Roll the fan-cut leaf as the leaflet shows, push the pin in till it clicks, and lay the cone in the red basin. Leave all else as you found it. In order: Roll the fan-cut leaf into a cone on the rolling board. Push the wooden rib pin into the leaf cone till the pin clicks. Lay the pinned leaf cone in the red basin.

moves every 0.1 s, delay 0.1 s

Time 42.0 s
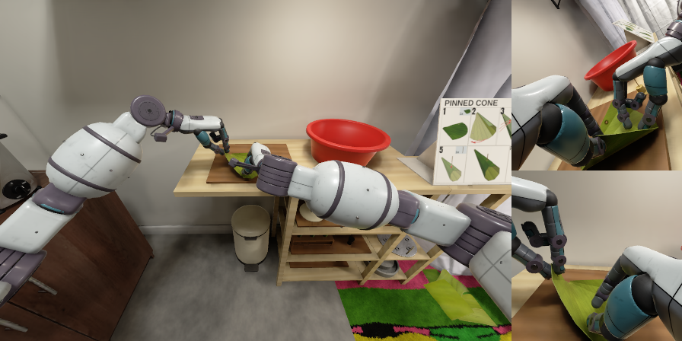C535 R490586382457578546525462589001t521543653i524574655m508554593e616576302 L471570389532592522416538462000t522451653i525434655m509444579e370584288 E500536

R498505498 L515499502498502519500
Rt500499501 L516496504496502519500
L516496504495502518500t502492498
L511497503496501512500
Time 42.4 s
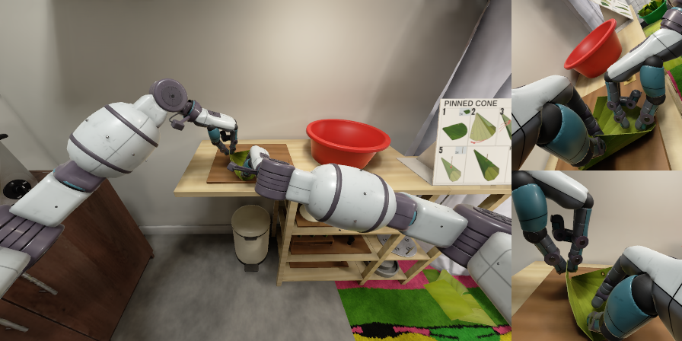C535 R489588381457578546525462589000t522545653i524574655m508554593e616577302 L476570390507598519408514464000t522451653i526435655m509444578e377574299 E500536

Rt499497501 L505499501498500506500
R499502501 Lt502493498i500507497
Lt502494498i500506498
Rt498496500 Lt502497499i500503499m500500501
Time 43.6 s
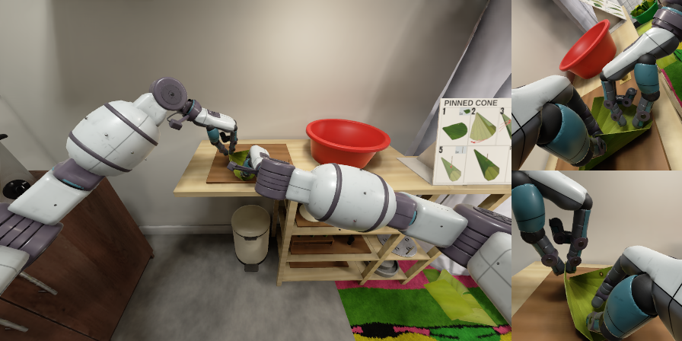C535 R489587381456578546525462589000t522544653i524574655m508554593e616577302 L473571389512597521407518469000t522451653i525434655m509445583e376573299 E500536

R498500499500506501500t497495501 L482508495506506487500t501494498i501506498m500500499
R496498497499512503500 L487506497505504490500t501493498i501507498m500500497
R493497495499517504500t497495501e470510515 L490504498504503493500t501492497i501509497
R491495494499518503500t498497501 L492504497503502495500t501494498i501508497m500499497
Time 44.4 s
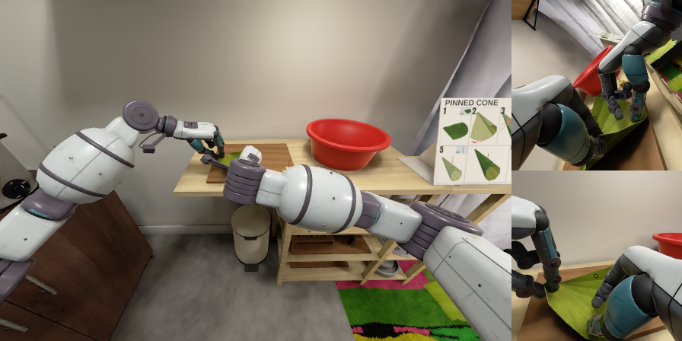C535 R484585378466576555552466578003t519540654i524574655m508554593e600582309 L466574386532590531410539482000t522451653i525434655m509444580e367585285 E500536

R494507499t502502500 L509504498503501514500i500504499m500501502
R497505500 L512500499502500515500t501496499
R499504500 L514498500499499514500t501495499i500506498
L513496501498498513500t501494499i501507498m500499499
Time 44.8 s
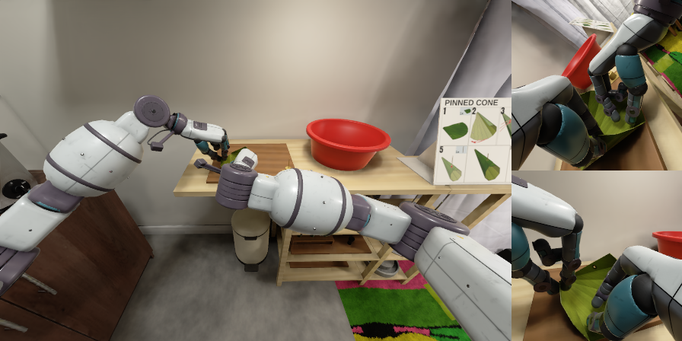C535 R481587378467576556553466578000t522544653i524574655m508554593e596584310 L469575385515593534404522484000t522451653i525434655m509446583e369581289 E500536

L508497501498498509500t501493498m500499498
L502500500500500502500t502492497i501508497m500499497
R499501500t499498500 L492503499501502493500t502493498i501507498
L484506498503503486500t502496499i501504499m500500499e483517475
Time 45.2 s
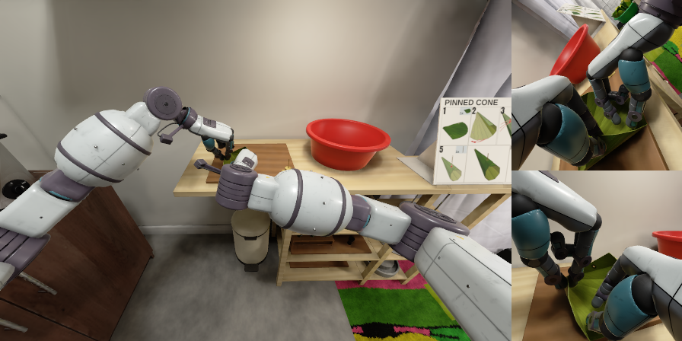C535 R481587378467576556553466578000t523544653i524574655m508554593e595584310 L471574386507594533402513483000t521451653i525434655m509445580e372576294 E500536

L481507498503503482500t502495499i501505499m500500501
R499500500500502501500 L482507498503503483500i501506498m500500501
R497499499500508502500t499497500e484501506 L488506499503503488500t502493498i501507497m501500500
R494497498500514503500 L493504500503502494500t501492497i501508497m500500499
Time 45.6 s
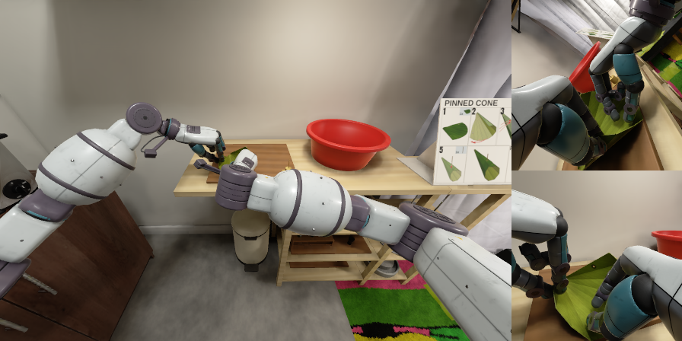C535 R481587378467576556555466577000t522543653i524574655m508555593e595584310 L465577385529589536407535488000t522451653i525435655m509444580e366584284 E500536

R492495496501518503500 L496502500502502497500t501493498i501506498
R491496496500518503500t500500501 L496502499502501498500t501496499i501504499
R488496497500514502500t500501500 L497502499501501498500t501497499m500500502
R486497499500509501500e465517500 L498502499502501499500i500504499m500501503
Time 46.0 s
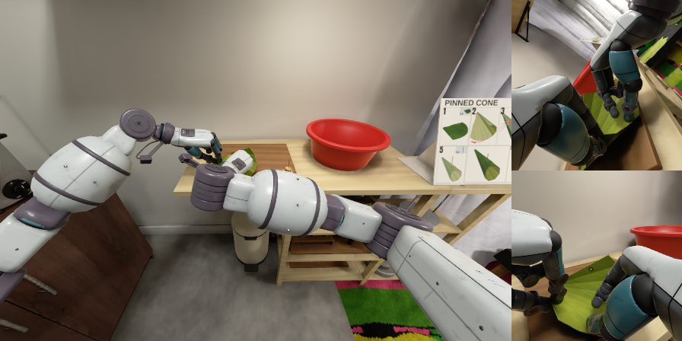C535 R479586377477575563572470563002t521541653i524574655m508555593e582587314 L463578385533586538408539491000t522451653i525434655m509445580e365587281 E500536

R488499499t500501500e474518496 L499504499503502500500
R491505499500502500500e485513496 L499507498504502502500m500500502
R494506499 L500508497505501503500
R496507499 L502506497505501505500
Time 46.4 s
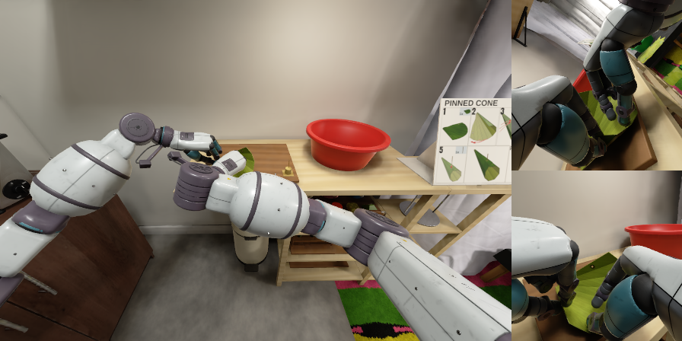C535 R474586376480574564575470558001t521543653i524574655m508555593e572593313 L463580384534585541408539495000t522452653i525434655m509445583e364589279 E500536

R498505500 L503504498504500506500
L504501499502500507500
hold
L500500500
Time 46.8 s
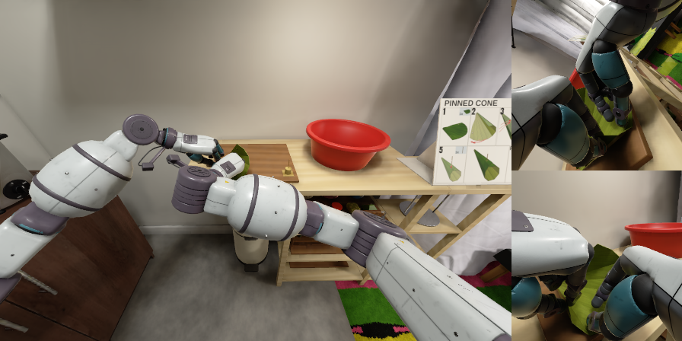C535 R473588376480574564575470558000t522544653i524574655m508555593e571594313 L464581384527585545405531497000t522452653i525434655m509445583e364588279 E500536

L496504500502502499500
Rt499498500 L493506499504503498500
L492508499505504497500
L493507499504504497500
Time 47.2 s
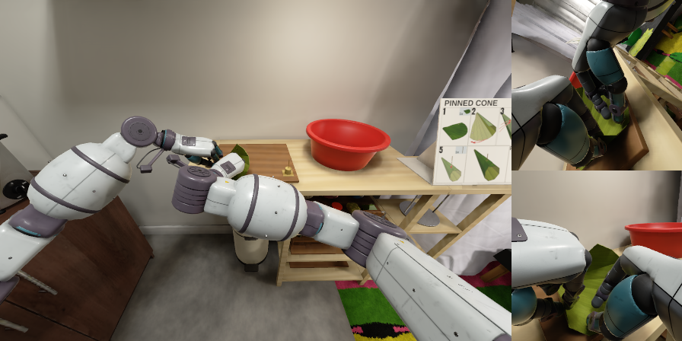C535 R473588376480574564575470558000t522544653i524574655m508555593e571594313 L462582384529583547405532501000t522452653i525434655m509445583e363589278 E500536

L496505500503502498500
R500501500 L499501500501501499500
Rt499498501
hold
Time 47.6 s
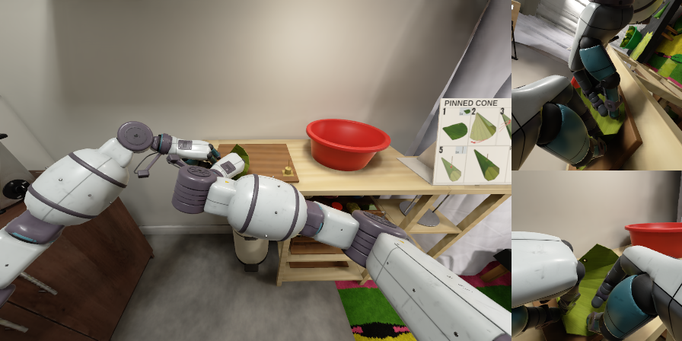C535 R473588376480574564575470558000t522543653i524574655m508555593e571594313 L461584383533581549406534505000t522452653i525434655m509445583e362591275 E500536

Rt498497501
Rt498496500i500501500
R501499494502498498500t498492500i499504500e501507496
R503494483503495494500t498487500i499508500e501520489
R505492478505493490500t498485500i499509500e506518489
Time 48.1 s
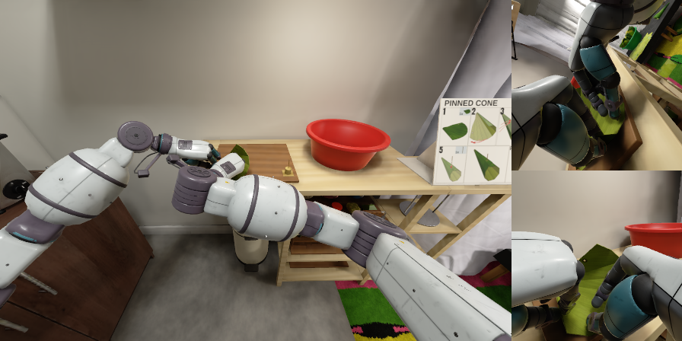C535 R474587375480574564575469559002t522541653i524575655m508555593e571594312 L461584383533581548406534505000t522452653i525434655m509445583e363591275 E500536

R505492481507491487500t499490500i499506500 L500500500
R506493487508489485500t501499500
R506494488507489485500t502504500
R507494488507489485500
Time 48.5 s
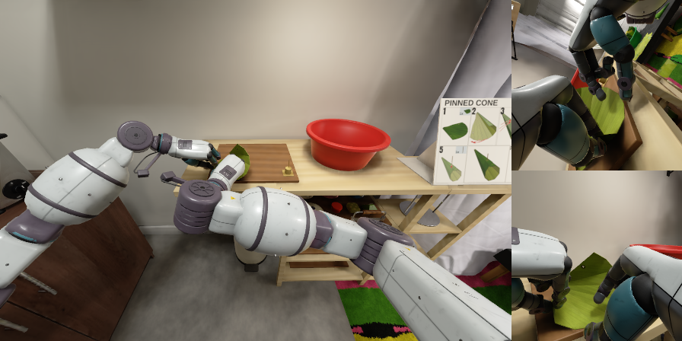C535 R476584368485571568560452564019t520528653i523583655m509555593e576596310 L461584383533581549406534505000t522452653i525434655m509445583e363591275 E500536

R506493488507489485500e528480503
R507494489507488485500t500501500e530478502 L504499500
R508493490507488486500e530478501 L511498499
R509494490507488486500e530479499 L513497499500502501500
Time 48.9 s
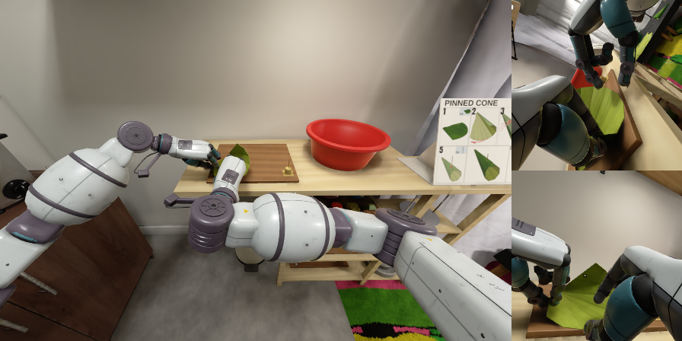C535 R478581364489567574538434565015t521533653i523583655m509555593e587588312 L461584383533581549406535505000t522452653i525434655m509445583e363591275 E500536

R510493490507489485500e530477498 L510497500500504501500
R510493491507489485500e531476497 L506497501499505502500
R510493491507488485500e532476495 L506498500499505502500
R510494491507488486500e533476493 L506498500499505502500
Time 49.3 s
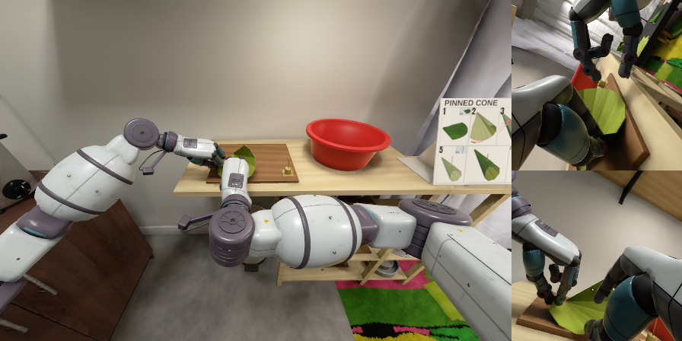C535 R482578360491561579513422562015t521533653i523583655m509555593e599579311 L465583383533582547406533509000t522452653i525434655m509445583e365591279 E500536

R511493492507489486500 L506499500500506502500
R511493493507489485500 L506498500500506502500
R511493493507488485500 L506499500499505502500
R512493493507488485500e534472487 L506498501499505502500
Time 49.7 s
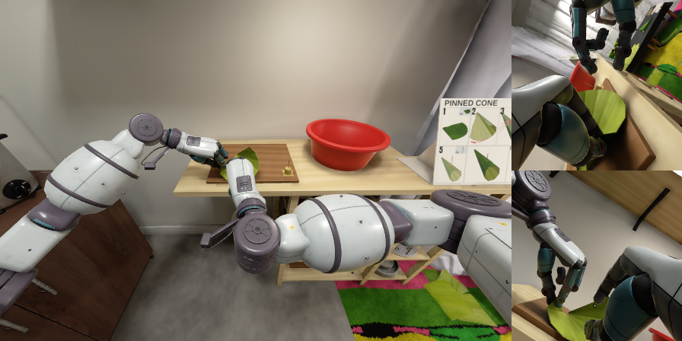C535 R486575356490554583486416553015t521533653i523583655m509555593e611570308 L468582383535583544406530517000t522452653i525434655m509445583e368590282 E500536

R512494493507488486500e534471485 L506498500499505502500
R512494495506489486500 L506498500499506503500
R512494495506488485500 L505498500499506503500
R513494496507488485500 L506499500499506502500
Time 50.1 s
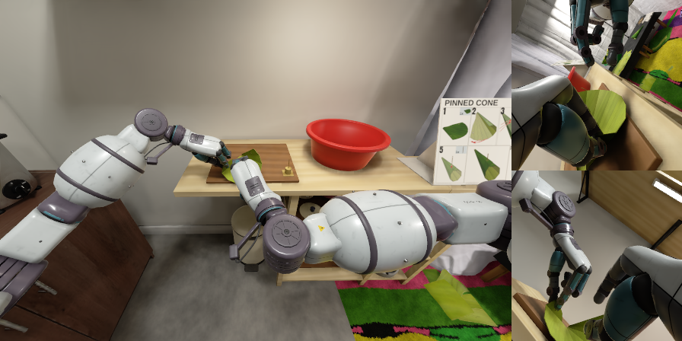C535 R491572354488548587461417540015t521533653i523583655m509555593e624559302 L470581383535585540407528523000t522452653i525434655m509445583e371588286 E500536

R513494496508489486500e531473479 L506499500500505502500
R513495496508490486500e527476479 L506499501500505502500
R513495496509490485500e526479477 L505498501499505502500
R513496497510491485500e525482477 L506498500499505502500
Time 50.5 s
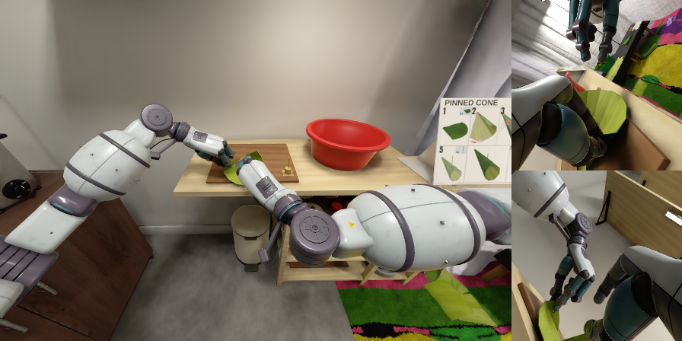C535 R496570352484541590439424524015t521533653i523583655m509555593e636549294 L473581383536586537408525530000t522452653i525434655m509445583e374587290 E500536

R513496498510491486500 L507498500499505503500
R513496499510491486500 L506499500499506502500
R513497500510491485500 L506498500499506502500
R513498500510491485500 L506499500499505502500
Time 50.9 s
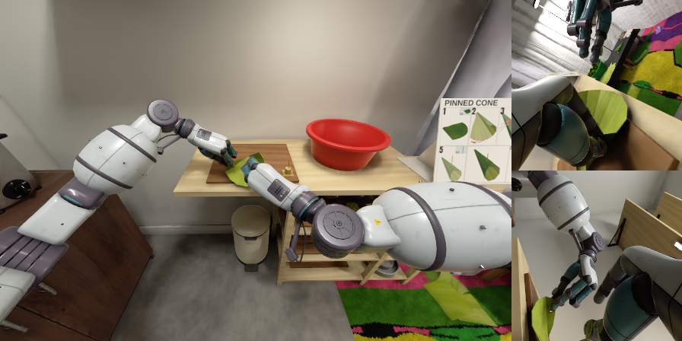C535 R501568351481531593423436505015t521533653i523583655m509555593e645543285 L475580383536587533410523537000t522452653i525434655m509445583e377585294 E500536

R512498501510491485500e515486479 L506498501500505503500
R512499501511491486500e514487480 L504499501500504502500
R511500502511491486500 L502499500
R510501503510492485500
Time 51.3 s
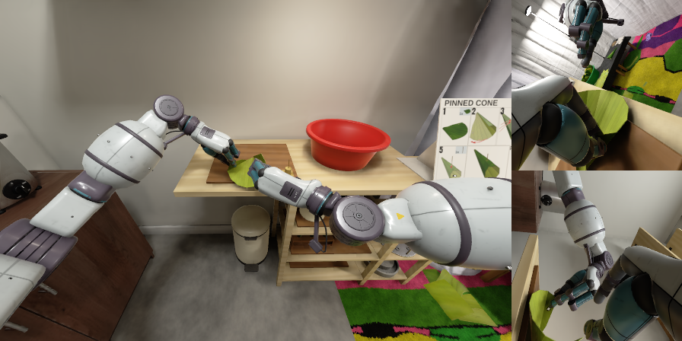C535 R506567351475521594412455487015t521533653i523583655m509555593e651538277 L477580383535588531412520543000t522452653i525434655m509445583e381583298 E500536

R510502504510492485500
R510502504510491485500
R510503505510491486500
R509504506510492486500
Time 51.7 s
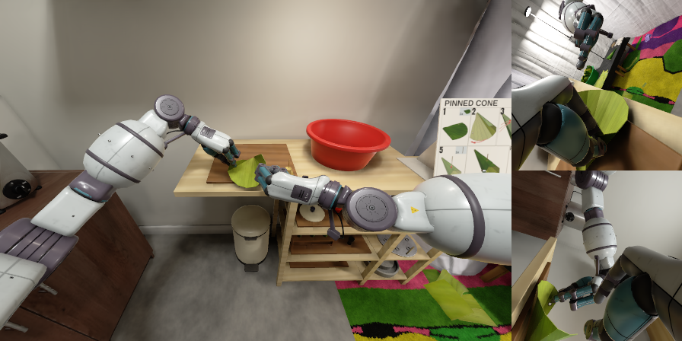C535 R509567352467513594407477471015t521533653i523583655m509555593e656535270 L477580383535588530412520543000t522452653i525434655m509445583e381583298 E500536

R507506506510492485500
R505505506510492486500
R504505506509492487500
R505506507508493489500
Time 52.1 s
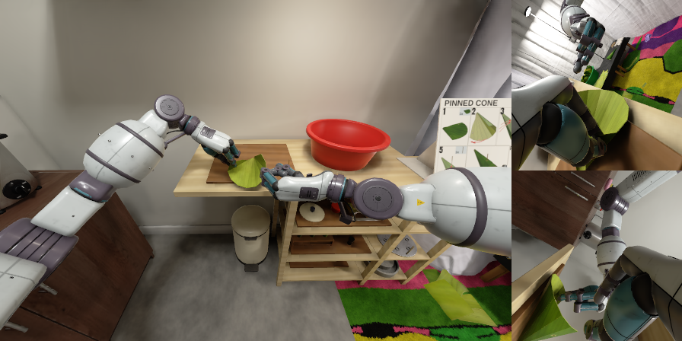C535 R512569354458506591409501458015t521533653i523583655m509555593e658537267 L477580383535588530412520543000t522452653i525434655m509445583e381583298 E500536

R504506506507495491500
R503506506505496492500e501525496
R501503505505497493500e499518499
R501504504504497494500e499515499
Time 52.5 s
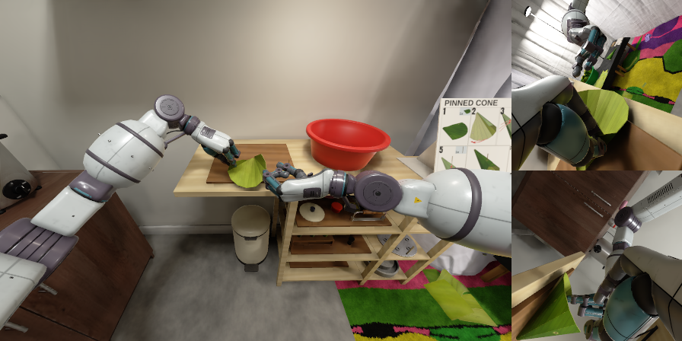C535 R513571356452504588414518452015t521533653i523583655m509555593e658548264 L477580383535589530412520543000t522452653i525434655m509445583e381583298 E500536

R502504503504497495500e499510499 L500500500
hold
hold
hold
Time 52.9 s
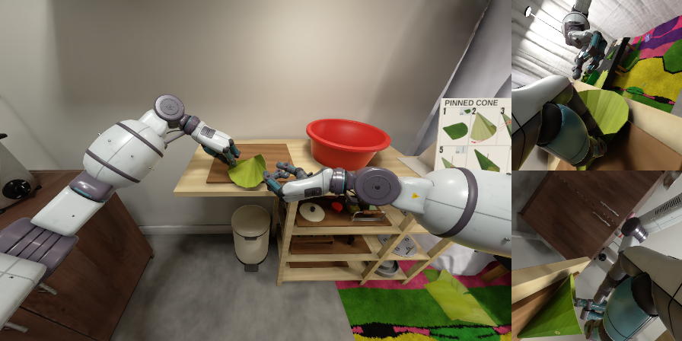C535 R514572357449503586418527450015t521533653i523583655m509555593e658552264 L477580383535589530412520543000t522452653i525434655m509445583e381583298 E500536

hold
hold
R497500508500499500500
R494500517500497500500
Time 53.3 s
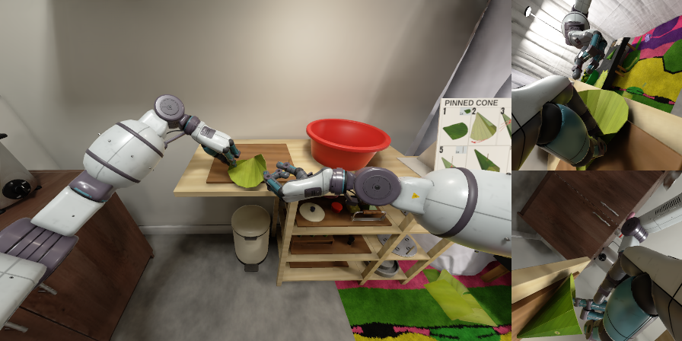C535 R514572358449503586418527450015t521533653i523583655m509555593e658552264 L477580383535589530412520543000t522452653i525434655m509445583e381583298 E500536

R492501522499496500500
R491502521500496500500t500501500i500499500
R491501519t500504500i500496500
R491500517
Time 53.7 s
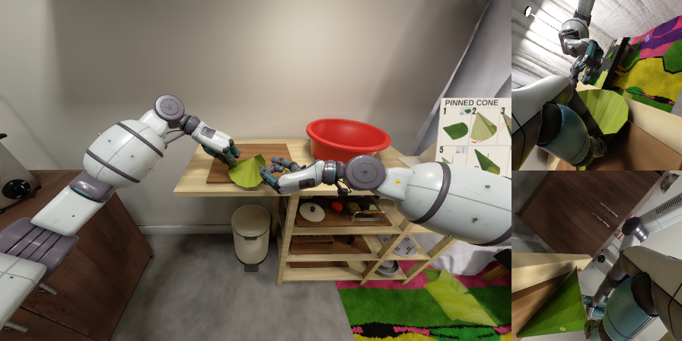C535 R510572366444503583420527446015t521533653i523582655m509555593e653559269 L477580383535589530412520543000t522452653i525434655m509445583e381583298 E500536

R492499514t500504500i501496500
R493500512t500504500i501496500
R496501508t500504500i501496500
R498501504t500504500i500496500
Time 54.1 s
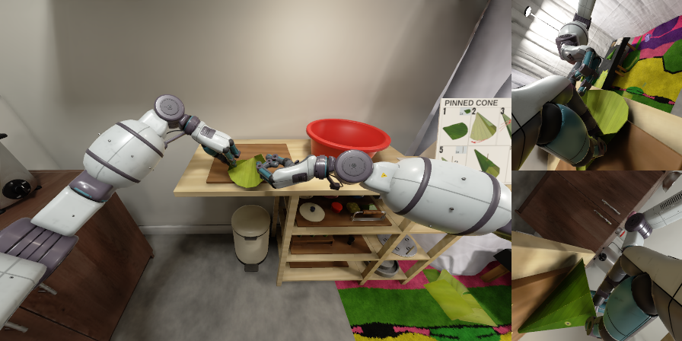C535 R507572371444503583420527446007t522538653i524577655m509555593e650561275 L477580383535589530412520543000t522452653i525434655m509445583e381583298 E500536

R500500501t500504500i500496500
Rt500504500i500496500
Rt500504500i501496500
Rt500504500i501496500
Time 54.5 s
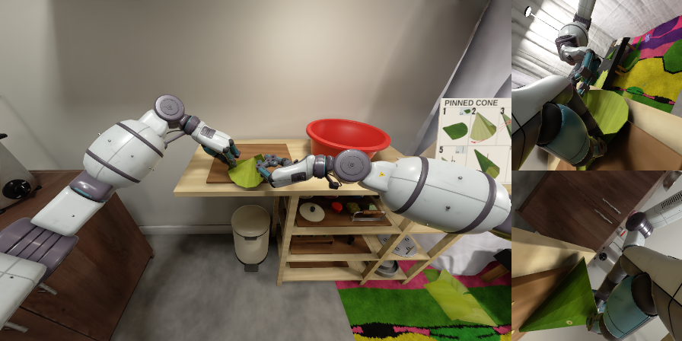C535 R507572372445503583420527446000t522543653i524573655m509555593e649561276 L477580383535589530412520543000t522452653i525434655m509445583e381583298 E500536

Rt499504500i500496500
Rt499504500i500496500
Rt499504500i500495500
Rt500504500
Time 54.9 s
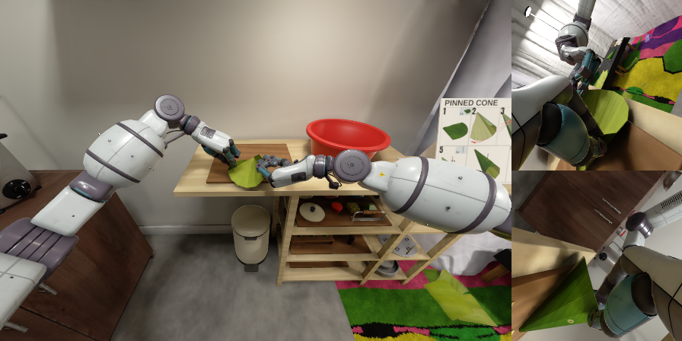C535 R507572372445503583420527446000t521547653i525568655m509555593e649561276 L477580383535589530412520543000t522452653i525434655m509445583e381583298 E500536

Rt501504498i501495498m500500499
Rt502514495i503486494m500500496
Rt503524490i504477489
Rt503526489i504475488m500500496
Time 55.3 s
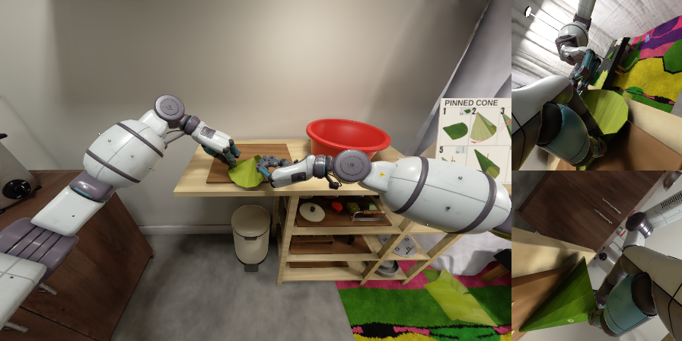C535 R507572372445503583420527446000t521549653i526565654m509555591e649561276 L477580383535589530412520543000t522452653i525434655m509445583e381583298 E500536

Rm500500496
Ri502475488m500500496 Lt500497500i500503499
Rm500500496 Lt500499500i500501500
Rt504524490m500500496 Lt500501500i500499500
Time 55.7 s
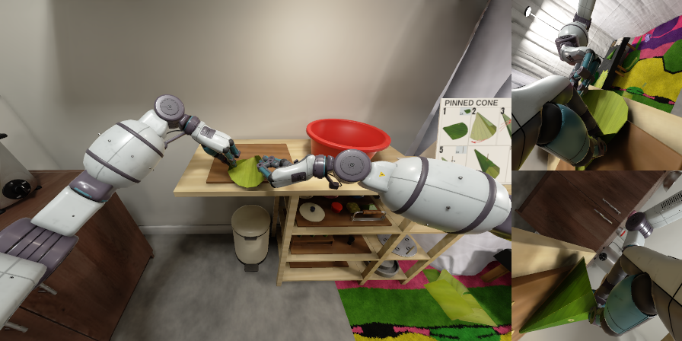C535 R507572372444503583420527446000t521551652i526565654m509555586e649561276 L477580383535589530412520543000t522452653i525434655m509445583e381583298 E500536

hold
Rm500500496 Lt500501500i500499500
Lt501501500i500499500
Ri505476489m500500497 Lt500503500i499497500
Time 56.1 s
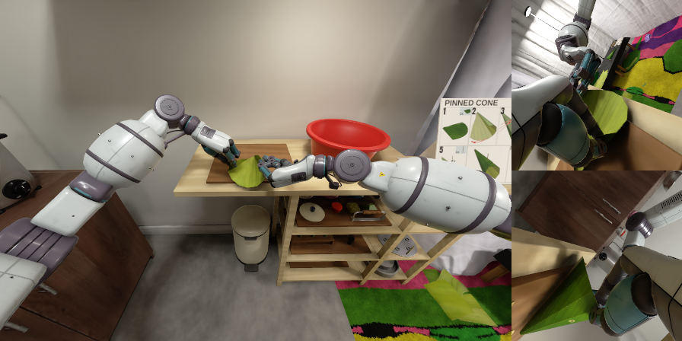C535 R507572372445503583420527446000t520551652i525565654m509555582e649561276 L477580383535589530412520543000t521453653i525432656m509445583e381583298 E500536

Rm500501498 Lt500507500i499492500m500500503
Lt500510500i499489500m500501506
Lt500511500i499489499m500500507
Lt500507500m500501505
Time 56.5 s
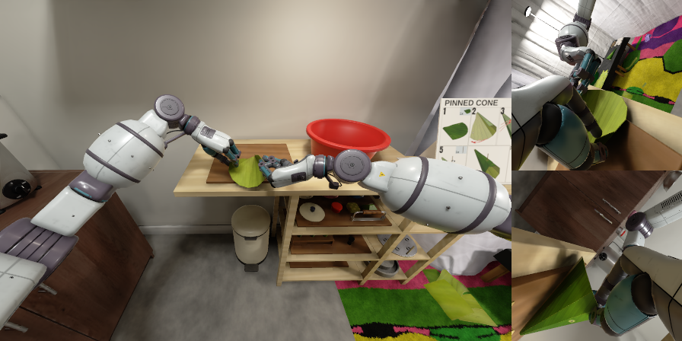C535 R507572372445503583420527446000t520551652i525565654m509556579e649561276 L477580383535589530412520543005t522461653i524424655m509446587e381583298 E500536

Lt500502500m500500503
Lm500500502
Lm500500502
L500499500t500502500i500498500
L499495498
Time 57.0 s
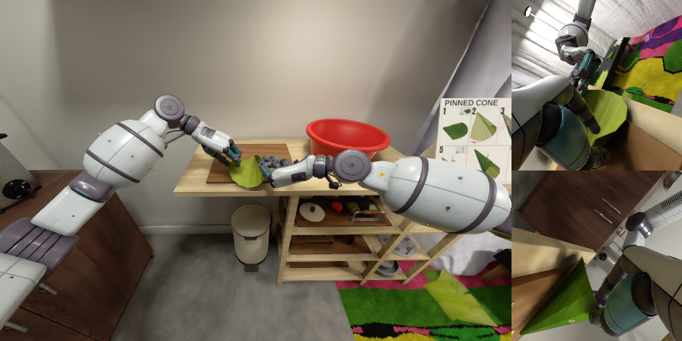C535 R507572372445503583420527446000t520551652i525565654m509556579e649561276 L477580383535589530412520543012t522465653i523419654m509446592e381583298 E500536

L496488496i499498500
L493478492e491488499
L490469489
L487466491
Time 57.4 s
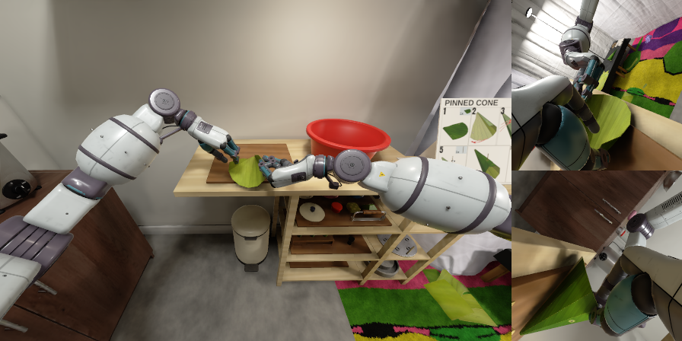C535 R507572372445503583420527446000t520551652i525565654m509556579e649561275 L476574380535588530412520543015t522467653i523417654m509446593e379581298 E500536

L486468494
Rt507524490m500500499 L486469498
L487471498
L492481499
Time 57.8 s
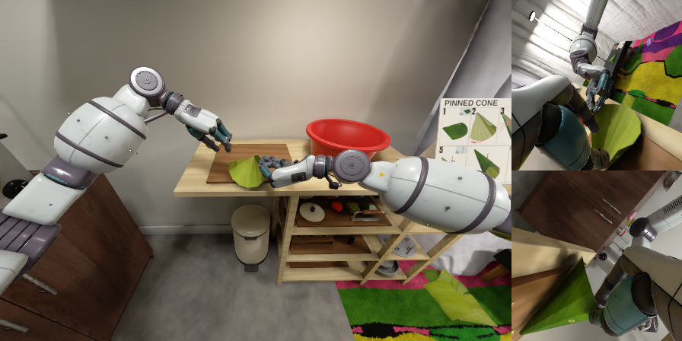C535 R507572372445503583420527446000t521551652i525565654m509556579e649562276 L470561378535588531412520543015t522467653i523417654m509446593e376575298 E500536

hold
hold
hold
L500500500
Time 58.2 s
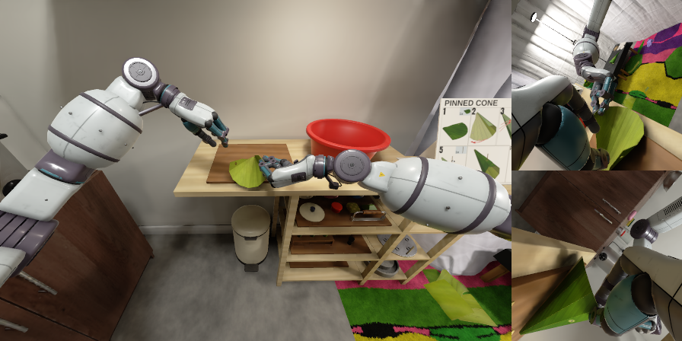C535 R507572372445503583420527446000t521551652i525565654m509556578e649561276 L469557378535589530412520543015t522467653i523417654m509446593e376573299 E500536

hold
hold
L499499499
hold
hold
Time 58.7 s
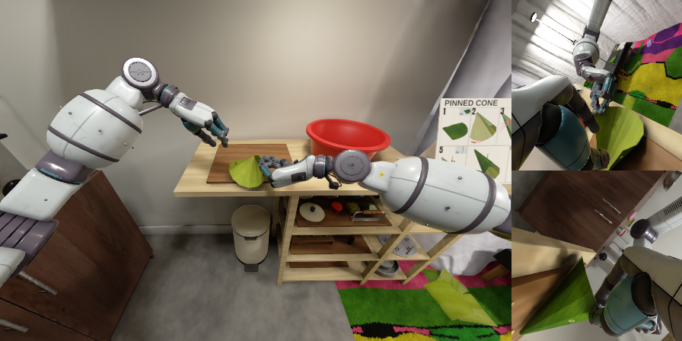C535 R507572372445503583420527446000t521551652i525565654m509556578e649561276 L468557377535589530412520543015t522467653i523417654m509446593e375573299 E500536

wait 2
Lt499505501i499493502
Lt499519503i498479503
Lt500534501i499467501
Lt501538498i500462496
